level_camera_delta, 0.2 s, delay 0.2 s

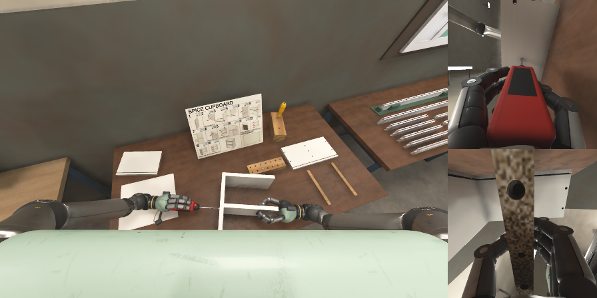R 160 740 161, -100 1 6, -6 2 -100, 9, tips 0 -12 144, 23 15 146, 0 15 146, -23 14 145. L -160 771 188, 100 3 -6, -3 100 -3, 35, tips 0 24 144, 23 -28 146, 0 -28 146, -23 12 137. Base. Head 0 57. Camera 854, 0 84 54, 100 0 0

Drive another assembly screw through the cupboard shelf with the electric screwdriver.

R494503500500501500491t500536474i500478490m500479491r500480491 L513500500504499501486t500463479i500527492m500528492r500500500 B500500500
